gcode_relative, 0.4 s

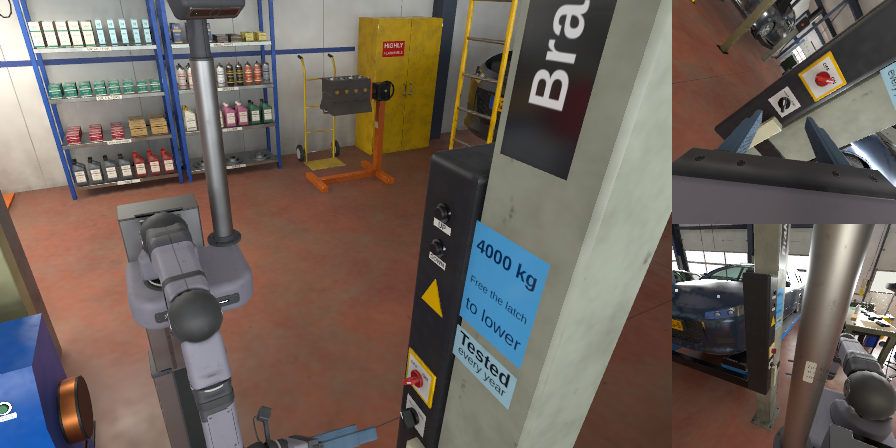R 472 290 918, 2 99 -14, 69 9 72, 80. Camera 988 -21 1737, -79 38 -47, 43 90 1

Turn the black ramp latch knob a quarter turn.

G91 G1 X0.0 Y-2.4 Z0.4 A-0.2 B0.2 C0.2 S80.2
